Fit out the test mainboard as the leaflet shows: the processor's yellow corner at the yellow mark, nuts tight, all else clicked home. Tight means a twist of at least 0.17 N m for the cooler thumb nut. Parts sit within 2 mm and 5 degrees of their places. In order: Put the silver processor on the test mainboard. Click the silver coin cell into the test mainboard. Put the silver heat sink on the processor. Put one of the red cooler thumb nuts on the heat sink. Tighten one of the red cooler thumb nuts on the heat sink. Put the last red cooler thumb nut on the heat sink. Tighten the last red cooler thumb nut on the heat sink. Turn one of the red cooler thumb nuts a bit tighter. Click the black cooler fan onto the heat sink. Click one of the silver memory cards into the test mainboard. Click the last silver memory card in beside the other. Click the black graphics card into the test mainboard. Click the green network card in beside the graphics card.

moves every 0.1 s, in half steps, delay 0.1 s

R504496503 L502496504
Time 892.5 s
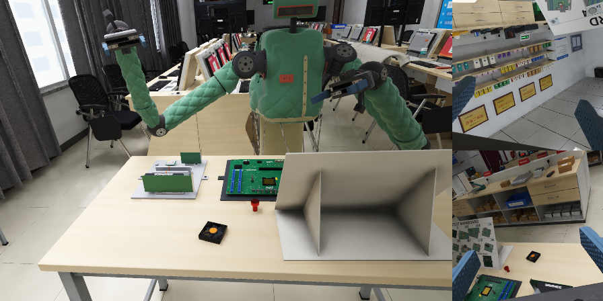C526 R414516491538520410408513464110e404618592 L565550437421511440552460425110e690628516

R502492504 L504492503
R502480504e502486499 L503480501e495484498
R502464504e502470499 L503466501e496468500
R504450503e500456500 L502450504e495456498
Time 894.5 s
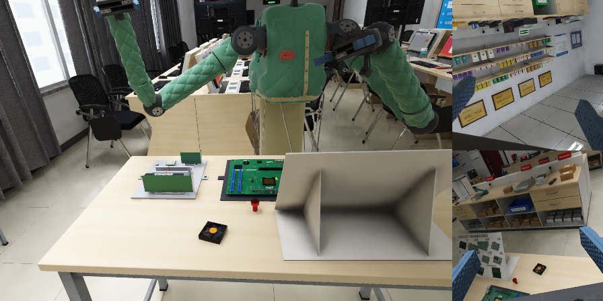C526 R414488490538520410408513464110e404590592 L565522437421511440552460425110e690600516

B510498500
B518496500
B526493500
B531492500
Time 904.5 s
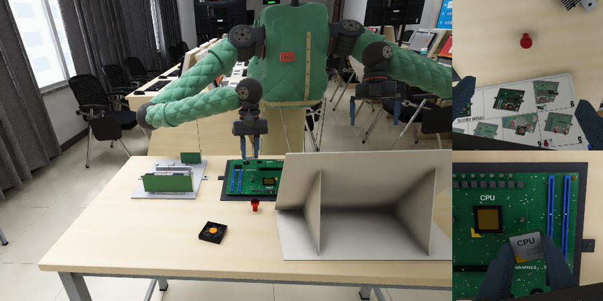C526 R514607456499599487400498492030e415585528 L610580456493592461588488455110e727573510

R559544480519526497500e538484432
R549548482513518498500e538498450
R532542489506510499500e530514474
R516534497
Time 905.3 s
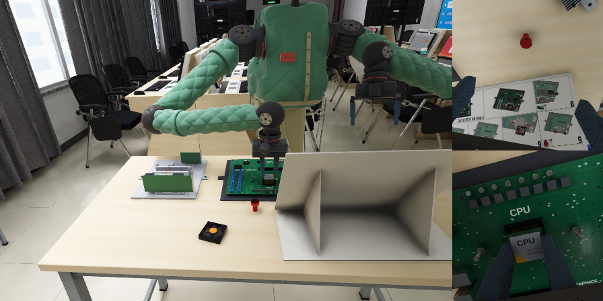C526 R527621452500600500400500510030e422586519 L610580456493592461588488455110e727573510

hold
R501496502
hold
R501498502
R501504502
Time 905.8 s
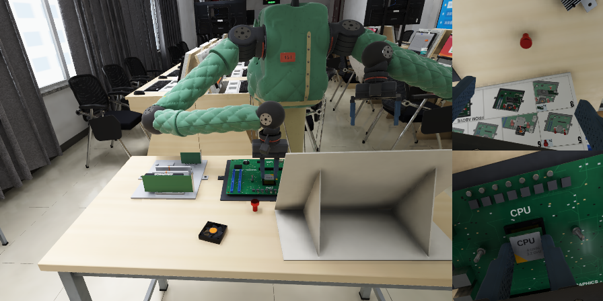C526 R527621452500600500400500510030e422586519 L610580456493592461588488455110e727573510

R501508502
R501508502
R500506500
R500506500
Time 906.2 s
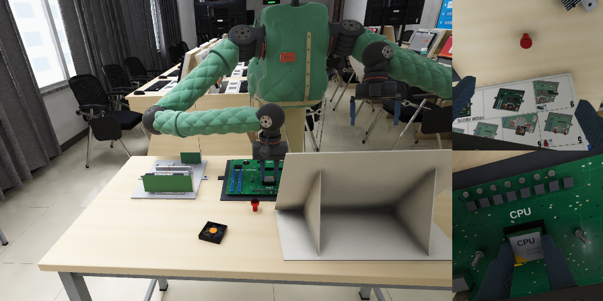C526 R527623452500600500400500510030e422587519 L610580456493592461588488455110e727573510

R501504502500500500510
R501502502500500500509
hold
hold
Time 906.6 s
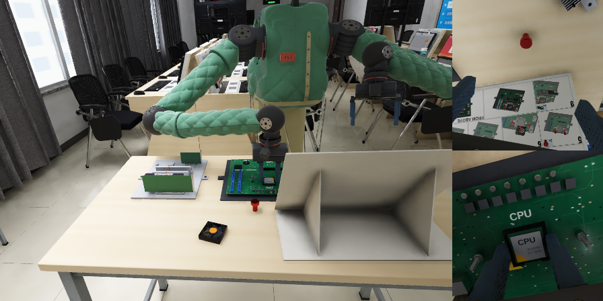C526 R527624451500600500400500510040e422587519 L610580456493592461588488455110e727573510

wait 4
R499498503
hold
hold
hold
R493474504497500499500
R482450509493500499500
R461440515482500500500
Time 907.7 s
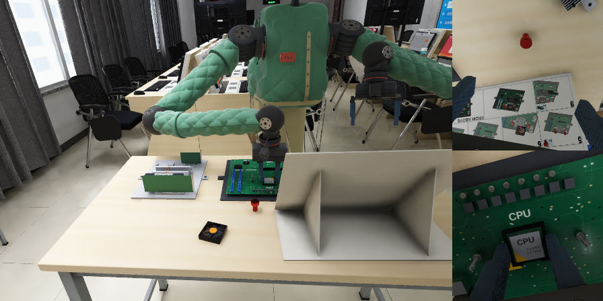C526 R526621452500600499400500510039e420585521 L610580456493592461588488455110e727573510

R440450523474500502500
R428460526468500502500
R424468526466500503489
R417476530467500505500
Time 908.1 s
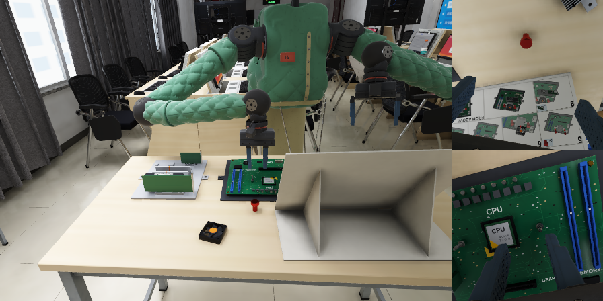C526 R513612456499598480400501509039e405576535 L610580456493592461588488455110e727573510

R409480533470502508500
R406486540484502508500
R404490545495500509500
R400492547504500507500
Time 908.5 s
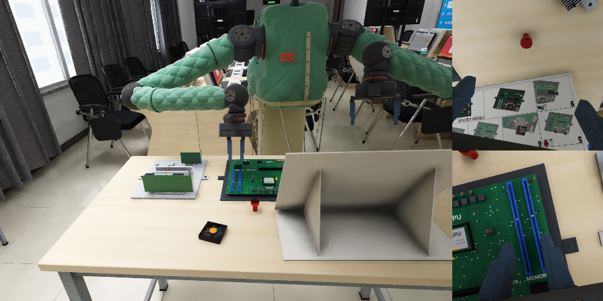C526 R494609463494593464401498510028e391562555 L610580456493592461588488455110e727573510

R401498549510502506500
R408504548521502501500
R413508550530502498500
R419510549537500493500
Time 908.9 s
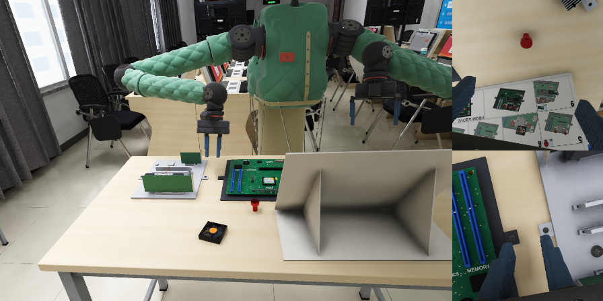C526 R474609473492596473401494511028e383545571 L610580456493592461588488455110e727573510

R425514546535500489500
R433520540528500489500
R442526535522500491500
R460528527515500495500
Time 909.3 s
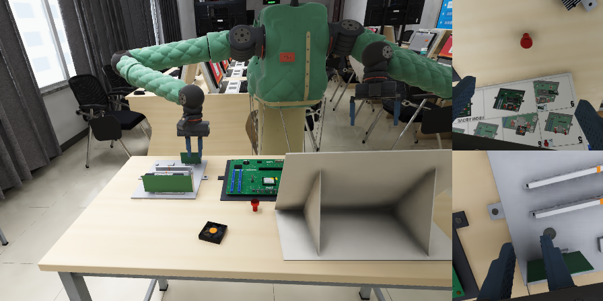C526 R459613481498600495400499510028e380534581 L609580456493592461588488455110e727573510

R478524515
R494514505
hold
hold
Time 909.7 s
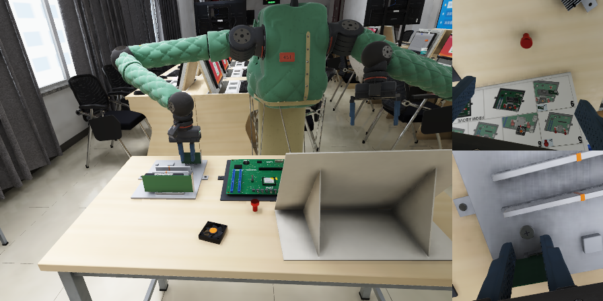C526 R454618484500600500400500510028e380533582 L610580456493592461588488455110e727573510

hold
hold
R504518503
R504540503
R504546503
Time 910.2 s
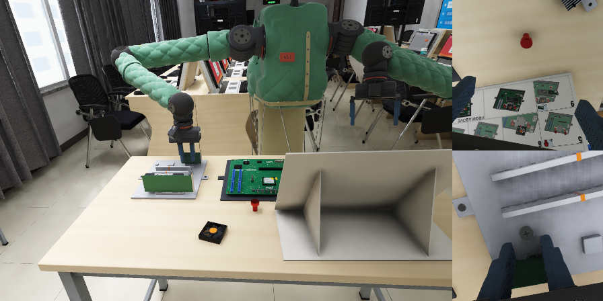C526 R455621484500600500400500510028e380535581 L610580456493592461588488455110e727573510

R502534499
R503518501
hold
hold
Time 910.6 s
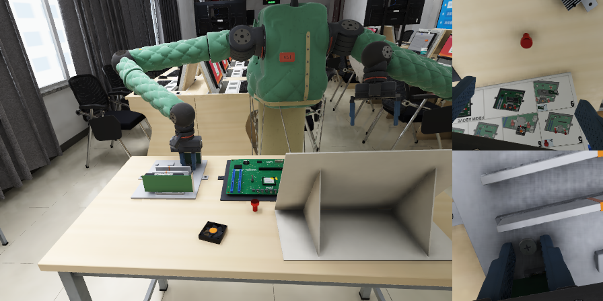C526 R455628484500600500400500510028e381537580 L609580456493592461588488455110e727573510

R501496502500500500471
hold
hold
hold
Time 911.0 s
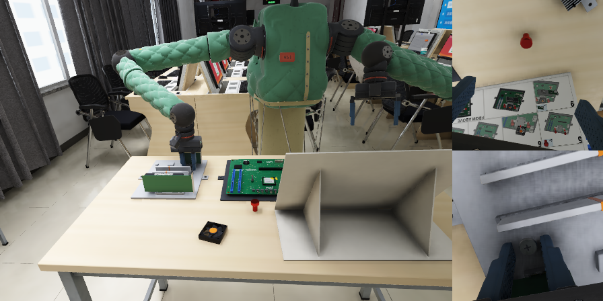C526 R455627484500600500400500510018e381537580 L610580456493592461588488455110e727573510

hold
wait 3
R512476501498500501500
R525456497495500503500
R548448485485500505500
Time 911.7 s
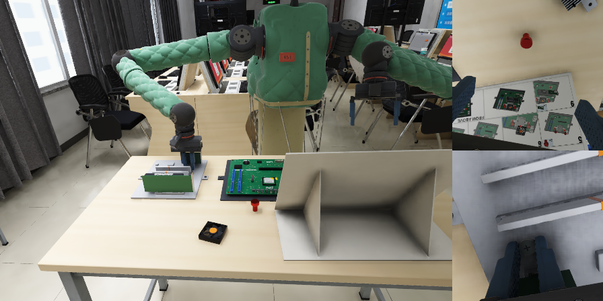C526 R456625484500600499400500510018e381537580 L609580456493592461588488455110e727573510

R574456473478500509500
R591466467475500508500e519564439
R596476464476500505500e525574429
R602482468e530582421
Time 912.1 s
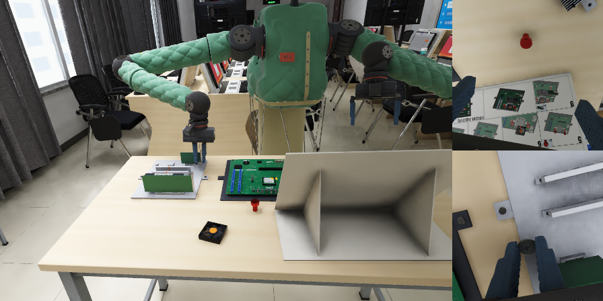C526 R471617478495599484401496510018e384547570 L610580456493592461588488455110e727573510

R604492480495498498500
R608496498504498494500
R606502517512500492500
R599508538522500494500
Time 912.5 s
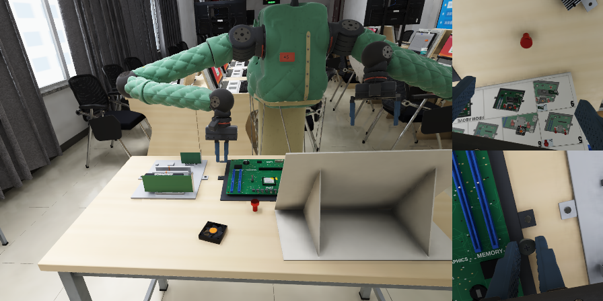C526 R492616475497598482400499509018e392563555 L609580456493592461588488455110e727573510

R585514554527500496500
R565516559522500496500
R543518550514500497500
R522518536
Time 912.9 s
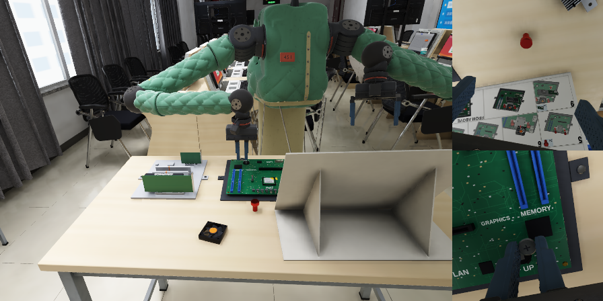C526 R508619485500600497400500510018e398573547 L610580456493592461588488455110e727573510

R511516517
R503510505502500499500
hold
hold
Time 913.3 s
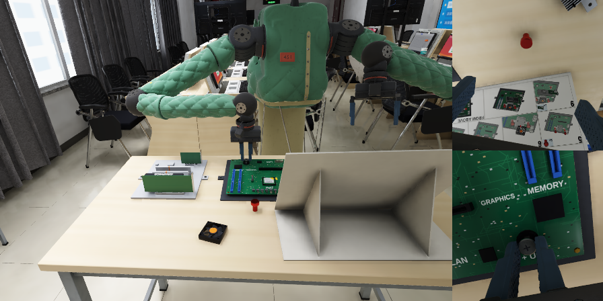C526 R510623488501600500400501509018e399575547 L610580456493592461588488455110e727573510

hold
R501500502499500503500
R501504502
R501506502
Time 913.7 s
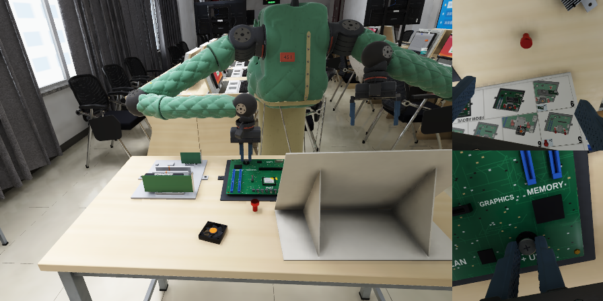C526 R510623488500600500400500509018e399575547 L610580456493592461588488455110e727573510

R501506502500500500510
R501502502500500500508
hold
hold
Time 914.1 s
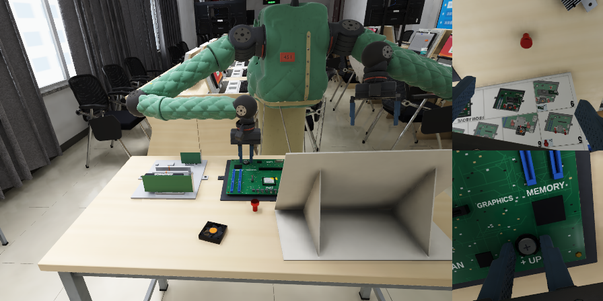C526 R510624488500600500400500509026e399576547 L610580456493592461588488455110e727573510

hold
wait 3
R503492501
R503486501498500501474
hold
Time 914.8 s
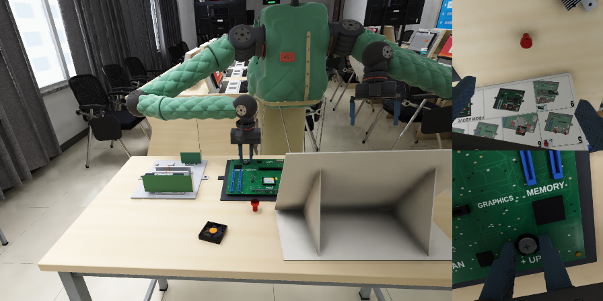C526 R510623488500600500400500509026e399575547 L610580456493592461588488455110e727573510

R501494502500500500500
hold
hold
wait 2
R501502502
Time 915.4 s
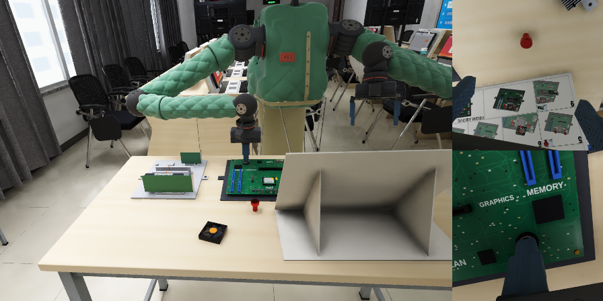C526 R510623488500600500400500509000e399575547 L610580456493592461588488455110e727573510

R501506502
R501510502
R501512502
R501514502
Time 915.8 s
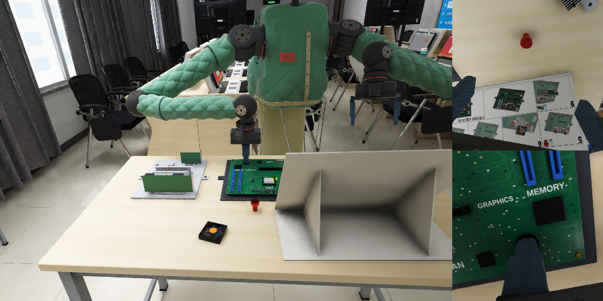C526 R510624488500600500400500509000e399576547 L610580456493592461588488455110e727573510

R501518502
R501518502
hold
hold
R501490502 L517512507501506502500
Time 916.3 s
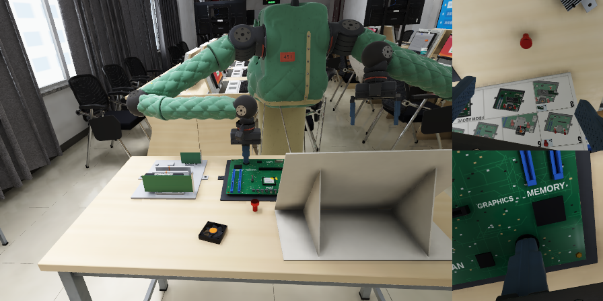C526 R510624488500600500400500509000e399576547 L610580456493592461588488455110e727573510

R498460501496500502500e496484488 L535526516503514501466
R487424500488500504500 L553536525504522503500
R470402499483500506500 L557542530504530504500
R451400500480500505500 L560550531503534505500
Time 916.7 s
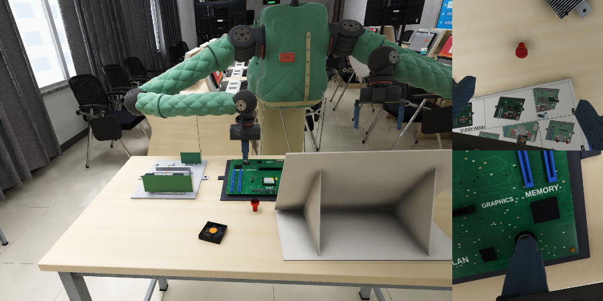C526 R508615487498600495400499509000e396569548 L617587459487592464583490445095e739572523

R432410498482500504500 L556556528503534505500
R417422494485500505500 L550560524501534506500
R407432492487500506500 L546564522502534508500
R403444494488500508500 L538564519501534511500
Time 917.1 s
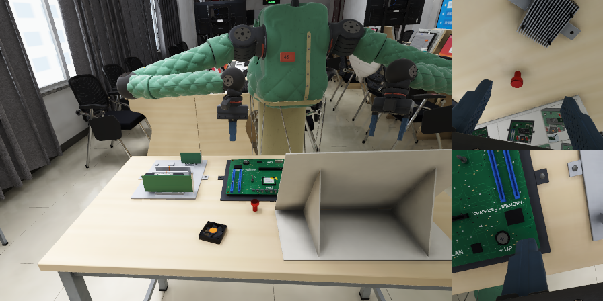C526 R493597486495598483401496510000e387551561 L628599465475592470567494426076e752569542

R399450494487500509500 L533564517501532511500
R396456493486500512500 L522558514501526511500
R393460495487502513500 L514548511501522511500
R388462495489502514500 L509540505500514509500
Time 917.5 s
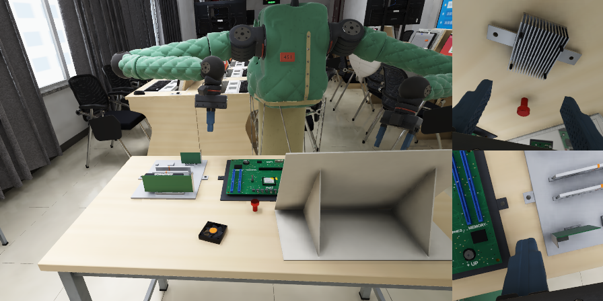C526 R472588484488596474401490510000e380530581 L633612468463590477550499413076e757567554

R389468497493502512500 L504530504
R389472497495502512500 L501516502498502501500
R401478498495500509500
R414482498495500507500e505452551 L501500502500500500500
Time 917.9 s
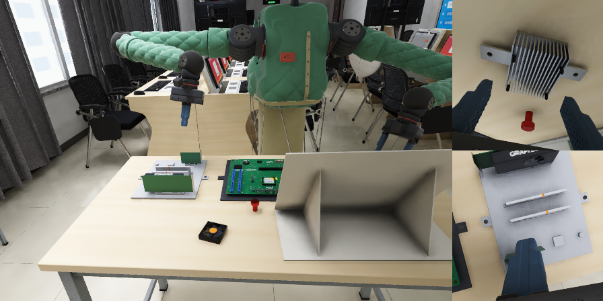C526 R449582483479593469402482512000e380511598 L634617468459589479546500411076e757567556

R439488499
R466490499 L501498502
R490496503
R501498502
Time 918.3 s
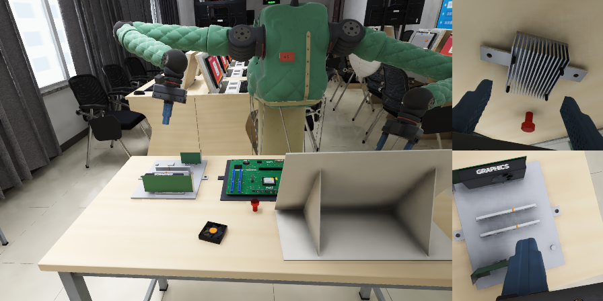C526 R438580483478592467403481512000e381506603 L634617468459589479546500411076e757567555

hold
hold
R502496504
hold
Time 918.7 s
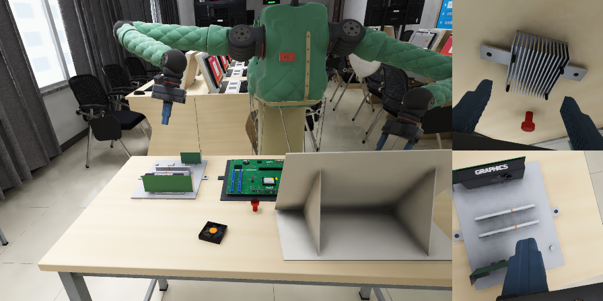C526 R438580483478592467403481513000e381506604 L634617468459589479546500411076e757567555

R504496503
hold
hold
hold
L503520501
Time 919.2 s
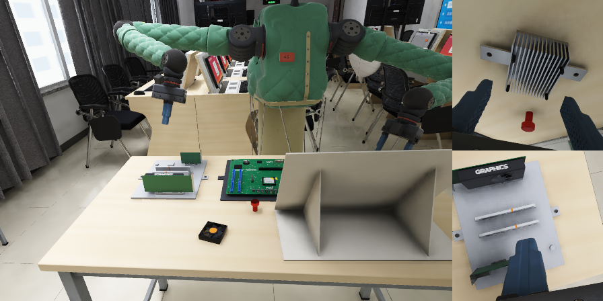C526 R438580483477592467403481513000e380506604 L634617468459589479546500411076e757567555

L504540500500502500500
L507546501
L507534501
R502496504 L504520500
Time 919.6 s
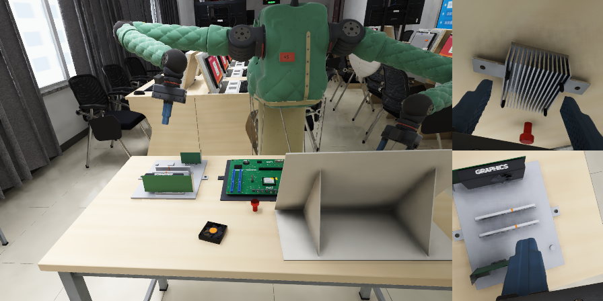C526 R438580483478592467403481513000e380506603 L635625468459589479545500411076e757570557

hold
L501498502
L502496504500500500460
L501496502500500500460
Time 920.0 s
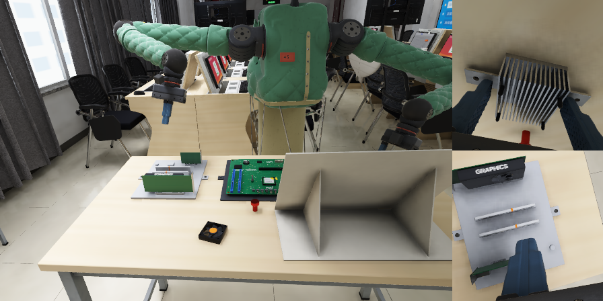C526 R438580483478592467403481513000e381506604 L635626468459589479545500411076e757570557

L503498501500500500460
L501498502498500501460
L501498502498500501490
L501498502500500500490
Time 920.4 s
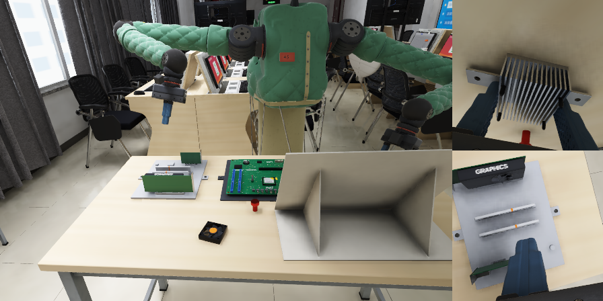C526 R438580483478592467403481513000e381506604 L635626468459589479545500411057e757570557

L503498501500500500490
hold
hold
L501498502
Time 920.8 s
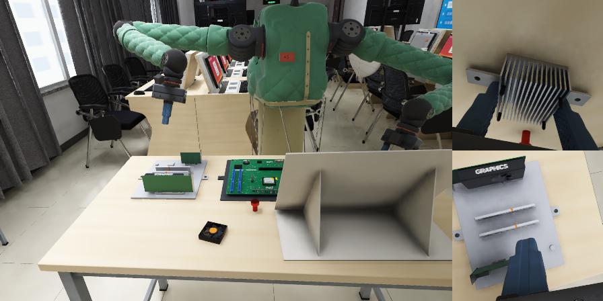C526 R438580483478592467403481513000e381506604 L635626468459589479545500411057e757570557

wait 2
L494472501499498498500e497494484
L481446498498494496500
L459434493496486488500
L437442489495478480500
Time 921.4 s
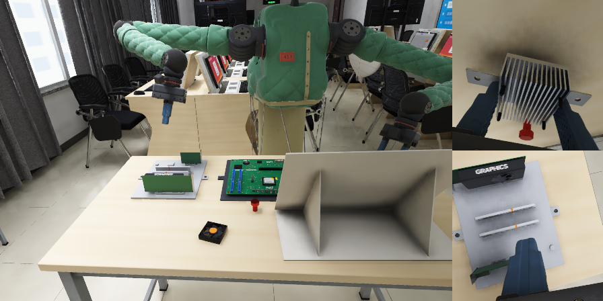C526 R438580483477592467403481513000e381506604 L631618467463590476549497413057e755570551

R501498502 L419450484493472477500
L410460484492468479500
L401466484492466484500
L396470484491468491500
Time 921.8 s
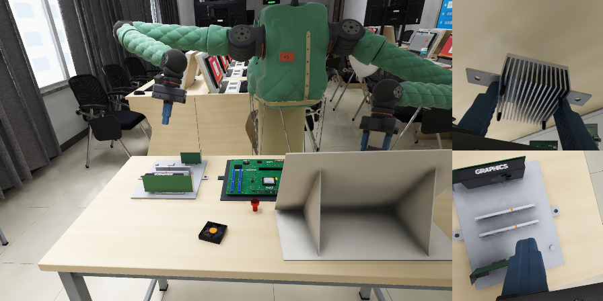C526 R438580483478592467403481513000e381506603 L613610463483593466566485426057e737583529

L388476486496468500500
L386480487498470510500
L384484486501472515500e383550426
L384488486503474519500
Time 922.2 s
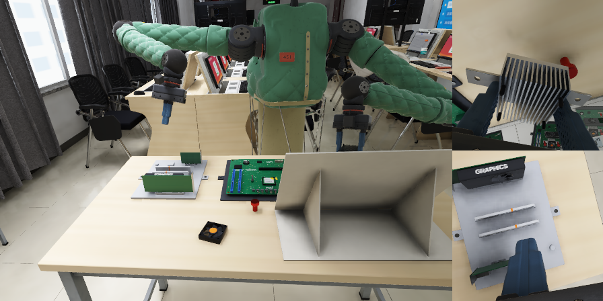C526 R438580483477592467403481513000e381506604 L589606460487591462581487442057e713594510

L386490487505474520500
L387492489506474522500
L386496487504474518500e391520451
L386498487503474514500e402492441
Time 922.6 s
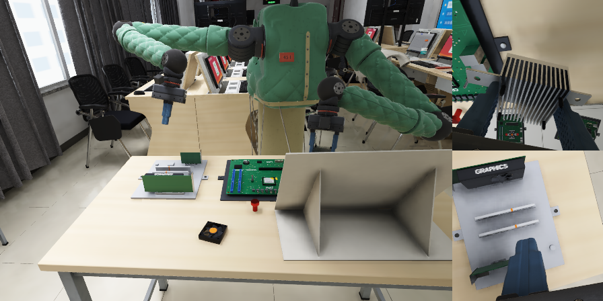C526 R438580483477592467403481513000e381506604 L565606456482591463591501458057e690602500

L388498486501472511500e406458426
L388504486498470505500e407432414
L395508485495470498500e401410408
L402512486493470495500e396404415
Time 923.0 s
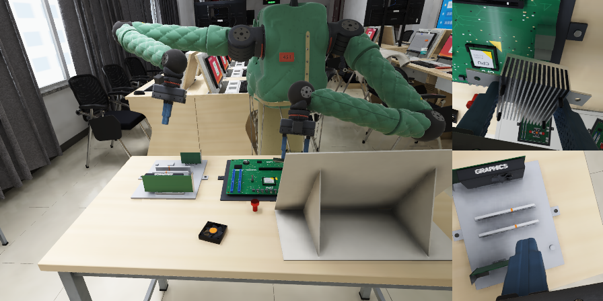C526 R438580483477592467403481513000e380506604 L542607453487590458598504478057e670590484

L413516487495476494500e403408430
L433522491496486496500e422442458
L462522496e452482484
L487520500e477504498
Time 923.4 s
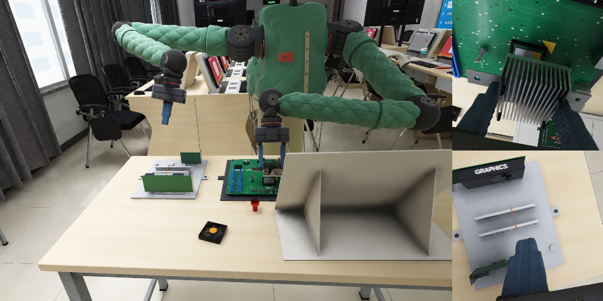C526 R438580483478592467403481513000e381506603 L527613450496589454600500490057e655577474

L501508502
L502500504500500500500
hold
L501496502
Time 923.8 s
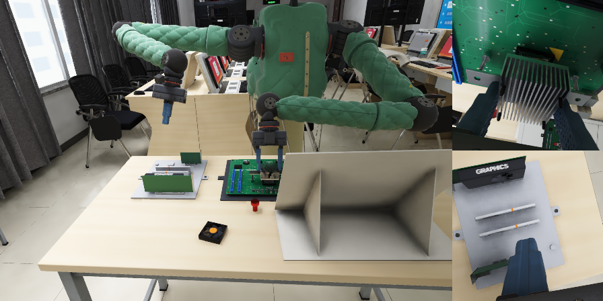C526 R438580483477592467403481513000e381506604 L526614450496589454600500490057e654578474

hold
hold
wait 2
L503506505
L504514507
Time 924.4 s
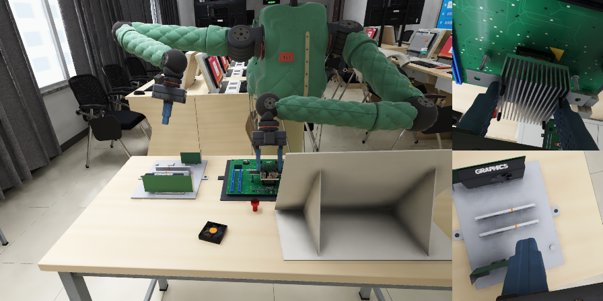C526 R438580483477592467403481513000e380506604 L526614450496589454600500490057e654578474

L503516505498498501500
L503510501
L501510502500500500500
L501510502
